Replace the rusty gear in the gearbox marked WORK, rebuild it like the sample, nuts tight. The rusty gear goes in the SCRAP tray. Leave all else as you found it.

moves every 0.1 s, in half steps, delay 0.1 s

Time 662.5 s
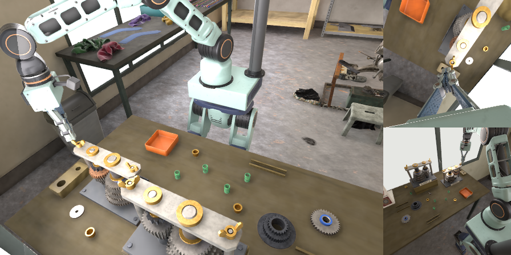C540 R399614381501600500527500404000e470534431

R521500449499504503500
R539500462499504503500
R553498484500506500500
R550498506
R543500527499504498500
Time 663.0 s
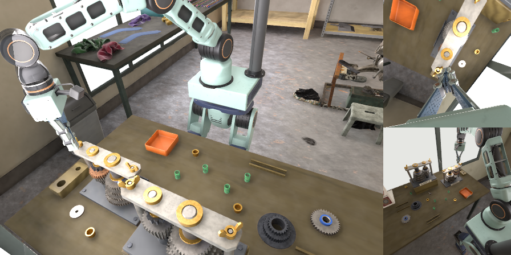C540 R409614373500600500524500403000e476531429

R527490531500506500500
R513476516500506500500
R496472502500504500530
R480482506500504500500
R471494513500506500500
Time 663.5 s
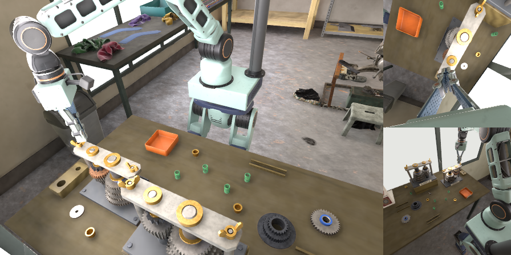C540 R411609377499600500519500402010e479526432

R469498514500506500500
R476500510
hold
hold
hold
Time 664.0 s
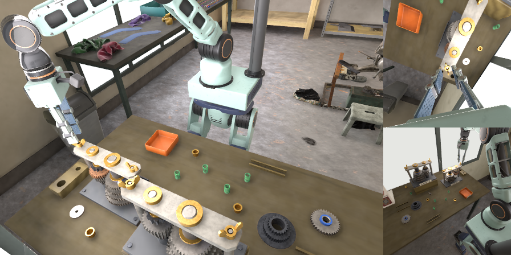C540 R406609380500600500516500401030e476528432

hold
hold
hold
R500502500
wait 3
R500514500
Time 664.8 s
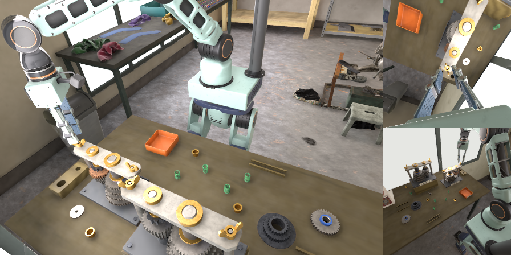C540 R407610380499600500516500401030e477528432

R500530500
R500534500
R500526500e499508489
R500516500e502506490
hold
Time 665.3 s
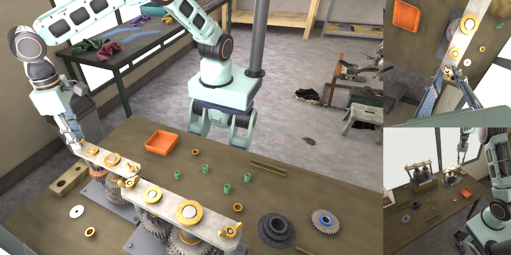C540 R406616380500600500516500401030e477529431

hold
R498498501500500500470
hold
R500500500
hold
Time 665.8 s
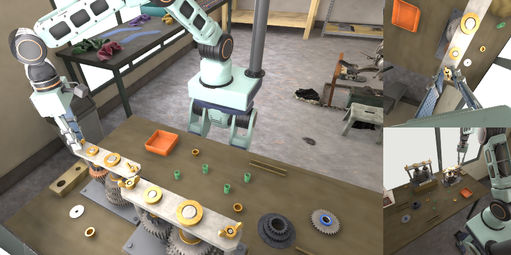C540 R406616379500600500516500401018e476529431

hold
hold
hold
hold
R500500500500460500500
R500500500500418500500
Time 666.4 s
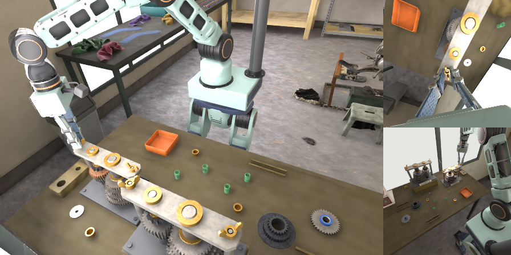C540 R406616379500600500520500402017e476529431

R500500500500402500500
R500500500500402500500
R501498502500402500500
R501498502500402500500
R501498502500402500500
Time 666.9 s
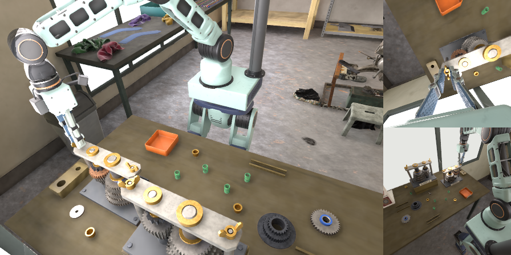C540 R406616379500600500589500455017e472529435

R500498500500400500500
R500498500500402500500
R501498502500402500500
R501496502500402500500
R501496502500402500500
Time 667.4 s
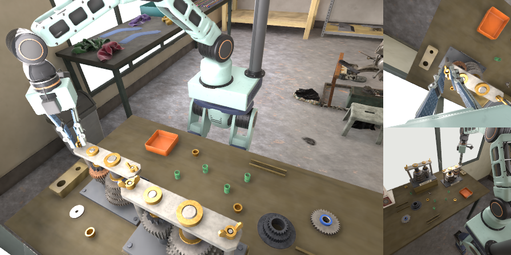C540 R406616379500600500590500545017e469529439

R500496500500402500500
R500496500500400500500
R500496500498402501500
R500496500498410501500
R501498502500442500500
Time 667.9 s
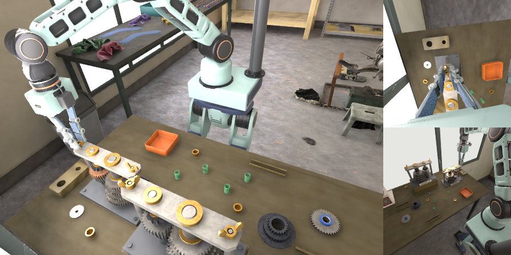C540 R406616380500600500520500598017e465530443

hold
R500502500500496500500
hold
R500500500
R500496500
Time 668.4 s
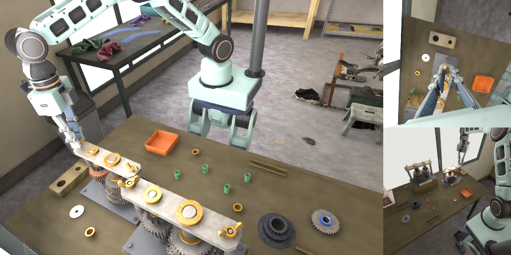C540 R406616380500600500502500600017e465530443

R500484500
R499472503
R495468516500496500500
R490476532500490500500
R483502554500482500500
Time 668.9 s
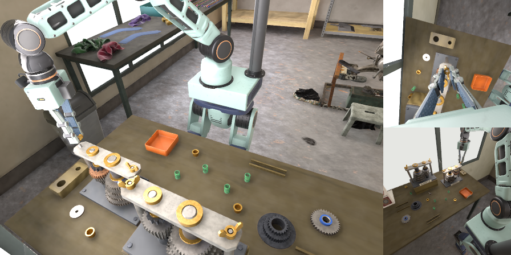C540 R406610382500600500500500600017e466528446

R477530570500478500500
R477560570500478500500
R480580562500480500500
R485596546500484500500
R488604538500488500500
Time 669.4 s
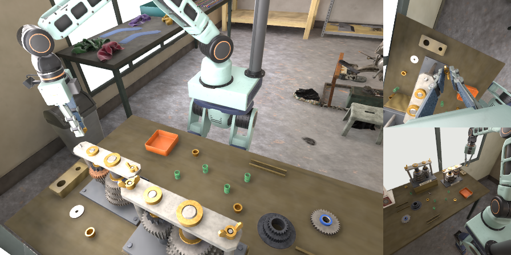C540 R400624399500600500481501598017e462527455

R490602528501492502500
R493602522501494502500
R496598513
R497588508500498500500
R500564504500498500500
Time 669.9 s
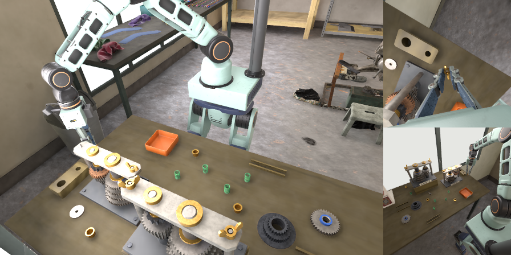C540 R398652405500600500475500597017e453536453

R501542502
R500526500
R500520500
R499512498
hold
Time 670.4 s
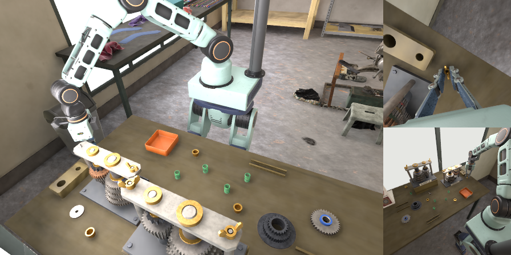C540 R398661405500600500474500597017e451539452

hold
R500500500500500500512
hold
hold
R500498500
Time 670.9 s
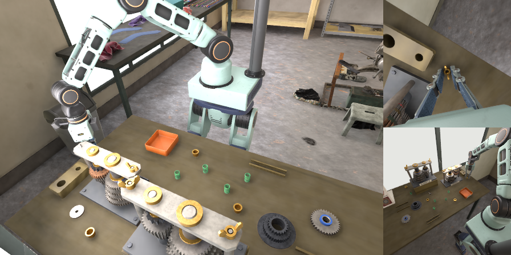C540 R398661405500600500474500597029e451539452

hold
hold
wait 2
R500486500
R502466499
R503440496
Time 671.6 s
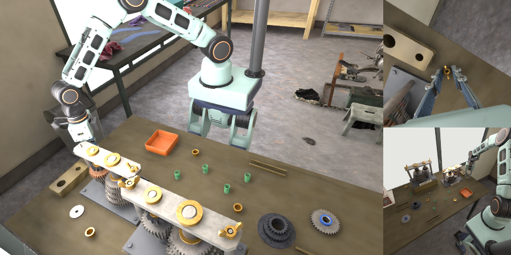C540 R398659405500600500474500597029e452537453

R504422495500502500500
R511406490500506500500
R517400485500508500500
R522398477500508500500
R527398473502510499500
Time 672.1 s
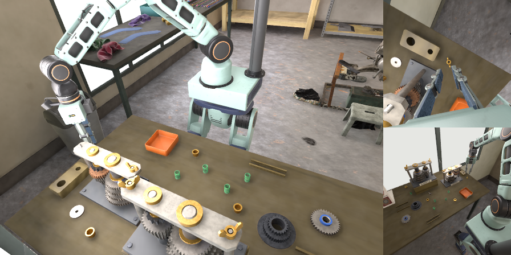C540 R401636402499600500479500598029e462527456

R534404469501514497500
R539414462499518498500
R552436448500522500500
R566456437502528499500
R574476429502530499500
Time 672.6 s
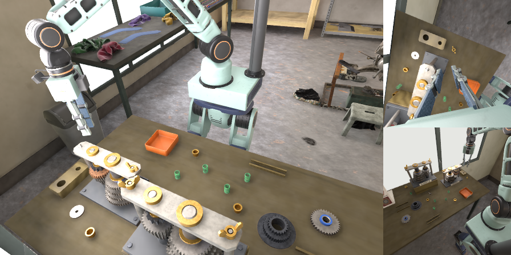C540 R413613391500600500495500600029e472520452

R576486425500532500500
R578490424499532498500
R578490424499534498500
R578490424500534500500
R579490426500532500500
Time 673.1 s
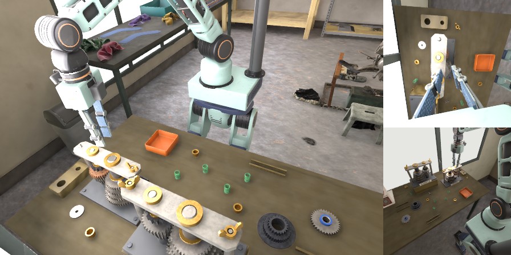C540 R433609371500600500526500597029e480520442

R575490428499532498500
R570492435499530498500
R550494452500522500500
R531496468498512501500
R513498486497506499500
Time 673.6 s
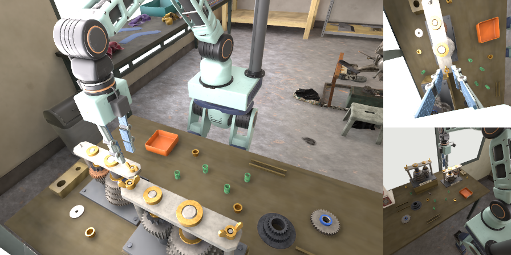C540 R451607354499600501549500587029e485522433

R504500498499502498500
R498500501
hold
R500502500
R501512502
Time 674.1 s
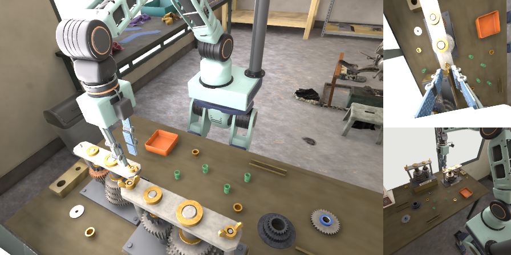C540 R452607353500600500550500587029e485523433

R498524501
R498538501
R498546501
R500538500
R500524500
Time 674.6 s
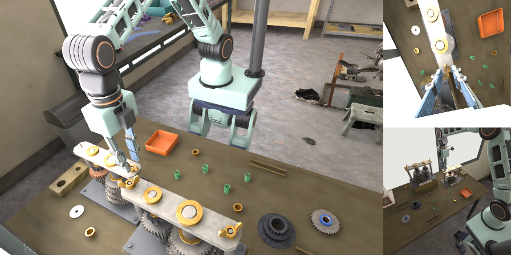C540 R451616354500600500550500587029e484524432

R500510500
hold
hold
R500500500500500500471
hold
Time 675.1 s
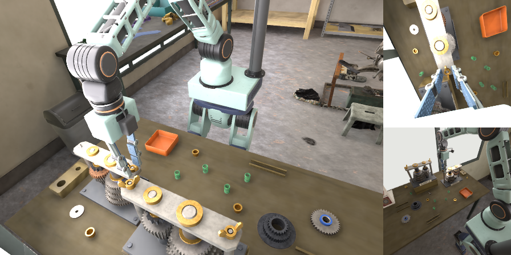C540 R451618354500600500550500587029e484524432

hold
hold
hold
hold
hold
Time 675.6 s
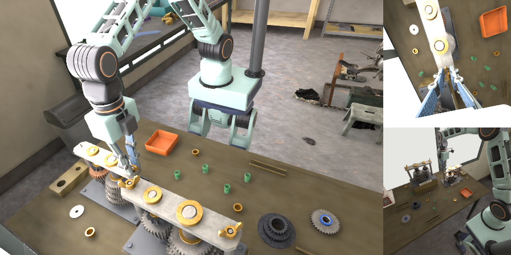C540 R451618354500600500550500587017e484524432

hold
R500500500500454500500
R500500500500408500500
R500500500500390500500
R500500500500392500500
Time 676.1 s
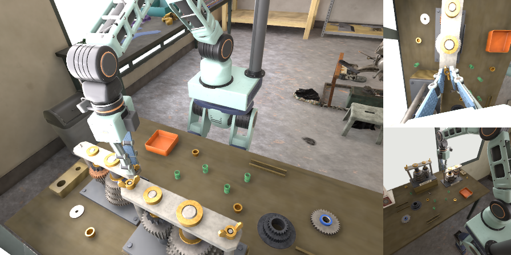C540 R451618353500600500498500600017e481525433

R500500500500392500500
R500500500500398500500
R500500500500434500500
hold
hold
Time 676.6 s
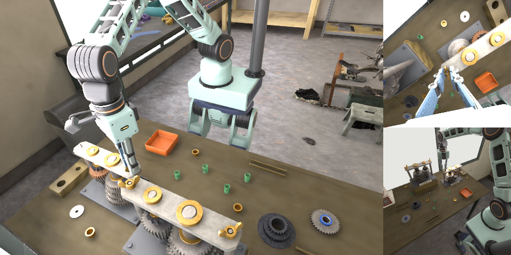C540 R451618353500600500435500576017e477526435

R499500503500500500500
hold
R499500503500500500510
R498500501500500500508
hold
R500500500
R502498499
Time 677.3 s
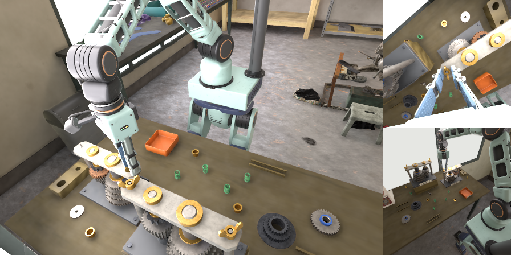C540 R451618353500600500434500575025e476526435

R502484499
R502470499500500500475
R508472494
R517480485
R524494477
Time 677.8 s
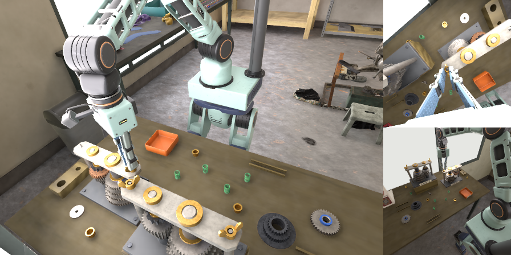C540 R452612352500600500434500575001e478526434

R526506476
R514516484
R504522500500502500500
R507518523500514500500
R514506540498526501500
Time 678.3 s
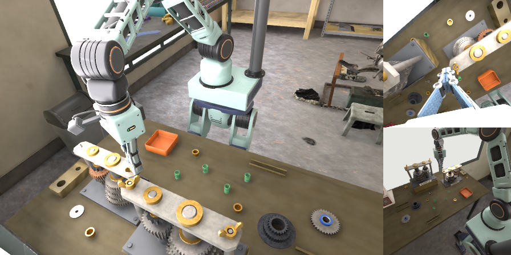C540 R457616349500600501436499577000e479526433

R505498549497532499500
R484498548499532498500
R460500536502534499500
R449500519502534499500
R448500495500532500500
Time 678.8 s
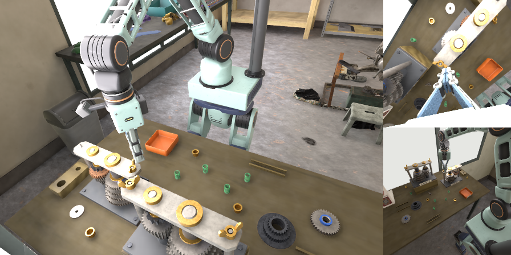C540 R453616360500600500461500592000e480521440

R451500478500532500500
R468500460500532500500
R487500448501532502500
R510500445501532502500
R527500452500532500500
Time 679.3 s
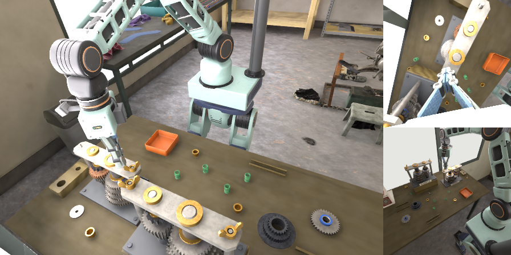C540 R444615352500600500491500600000e478529430

R544500473498532501500
R552500491498532501500
R554498513500532500500
R543500532500532500500
R524500546500532500500
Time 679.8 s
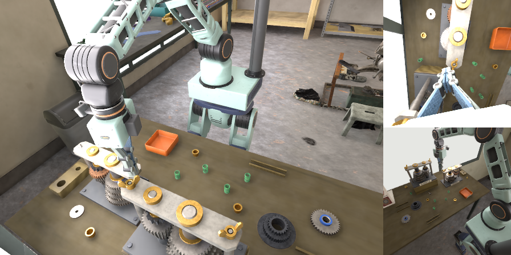C540 R456615348500600500521500598000e485525431

R508498554499532498500
R484498551499532498500
R463498542502532499500
R450500521502532499500
R444500500502532499500
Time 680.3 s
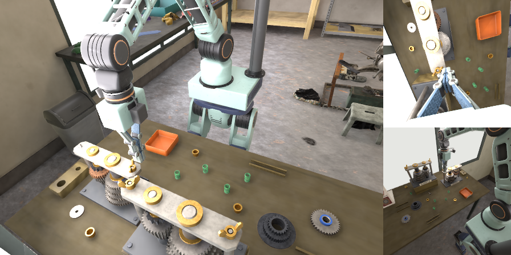C540 R454615360500600500550500587000e486519438

R452500477500532500500
R464502460500532500500
R483500450501532502500
R505500448501532502500
R528500454498532501500
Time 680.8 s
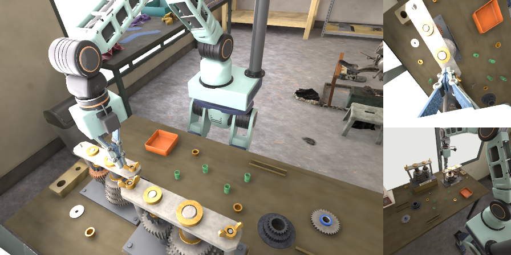C540 R444615352501600501574499568000e482528428

R544500464498532501500
R552500487498532501500
R552498509500532500500
R545498531500532500500
R532500544500532500500
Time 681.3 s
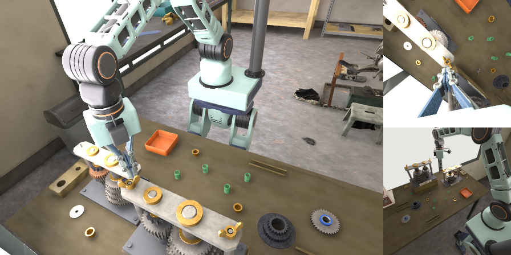C540 R456615348500600500591500542000e490524428

R507500553500532500500
R484498553501532497500
R464498543502534499500
R452498525500534500500
R449502501502532499500
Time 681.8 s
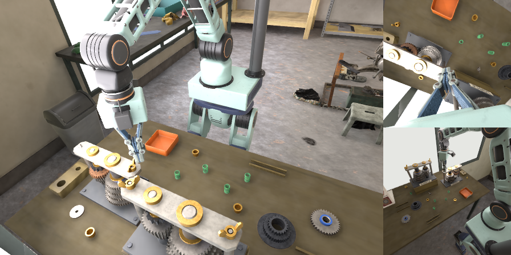C540 R454615360500600499599500512000e491519436

R448502482502532499500
R460502462500532500500
R481500449501532502500
R504498446501532502500
R525500451498532501500
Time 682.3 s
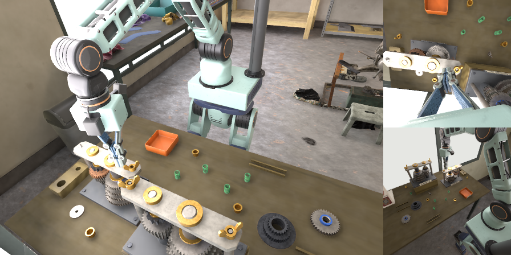C540 R444615352500600501598500482000e487527426

R542500467498532501500
R551498485500532500500
R555500506500532500500
R545500526498532501500
R529498544500532500500
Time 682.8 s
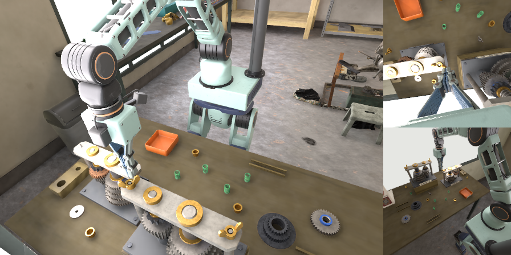C540 R456615348500600500588500453000e494524426

R514498554499532498500
R488500551500532500500
R467500546502532499500
R453500526502532499500
R446500508500532500500
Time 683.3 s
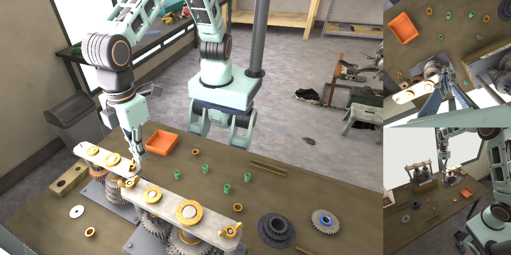C540 R455615360500600500570500429000e496519433

R452500482500532500500
R463498467500532500500
R478484475500532500500
R496472493500532500530
R514474497501532502500
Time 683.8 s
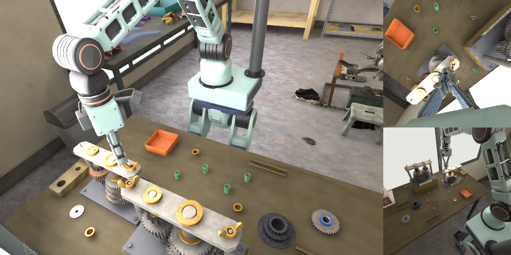C540 R445612356500600500546500411000e493523428

R524488490500532500500
R530496484500532500500
R528498488500530500500
R520500494500518500500
R506500499500506500500
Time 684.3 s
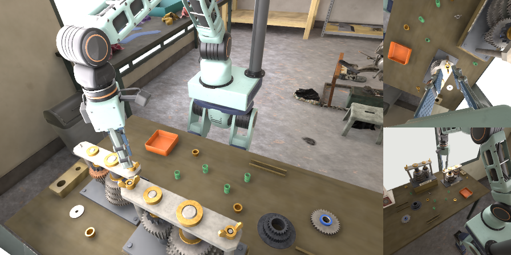C540 R451610354500600500519500402030e497523427

hold
hold
R500516500500500500500
R500532500
R500534500
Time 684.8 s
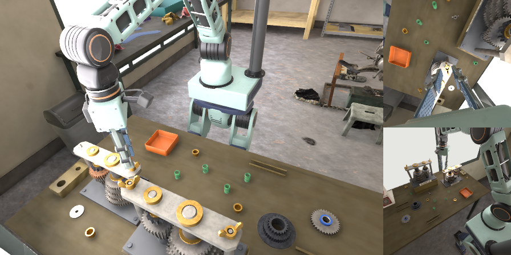C540 R452612354500600500517500402030e497523426

R500526500
R500514500
R500506500
hold
R500500500500500500470
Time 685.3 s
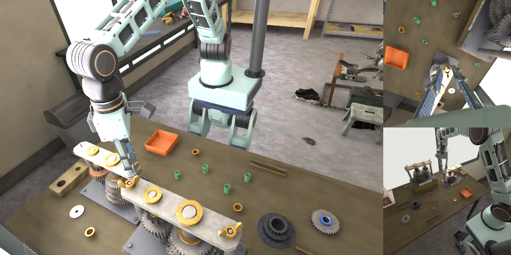C540 R452617354500600500517500402030e497524426

hold
hold
hold
hold
hold
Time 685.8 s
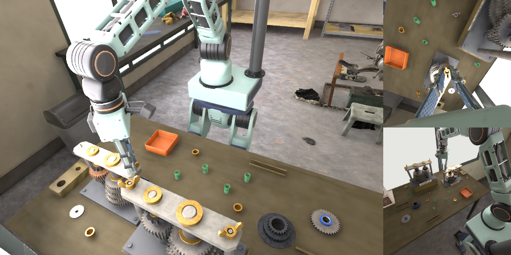C540 R452617353500600500517500402017e497524425

hold
hold
R500500500500458500500
R500500500500416500500
R500498500500400500500
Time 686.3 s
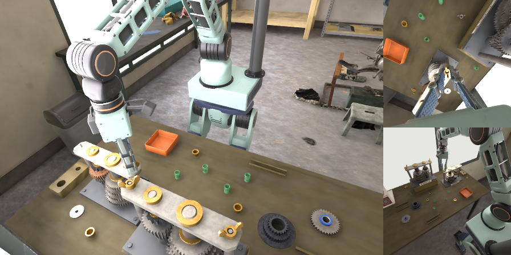C540 R452617353500600500546500411017e495524426

R500498500500400500500
R500498500500398500500
R498498501500398500500
R498498501500400500500
R498498501500398500500
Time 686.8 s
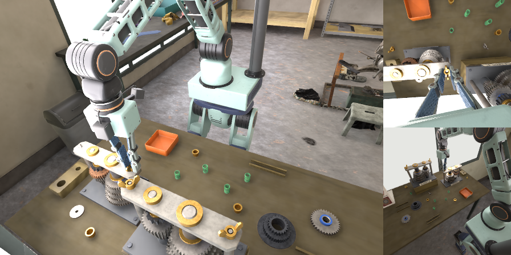C540 R452616353500600500599500486017e490523429

R498496501500400500500
R498496501500400500500
R498496501498400501500
R498496501498400501500
R498496501500398500500
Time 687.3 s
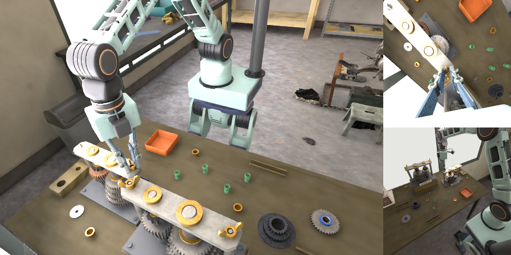C540 R452616353500600500570500572017e485524432

R498496501500398500500
R498494501500400500500
R498494501500406500500
R498498501500440500500
hold
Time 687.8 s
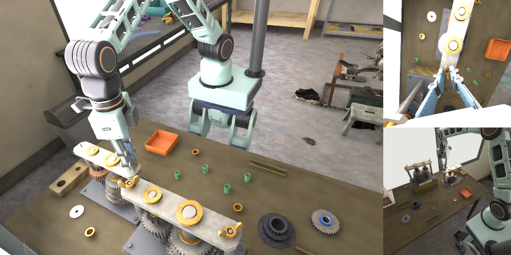C540 R451616354500600500495500600017e481525434

R500502500500496500500
hold
hold
R503486501500502500500
R505472502
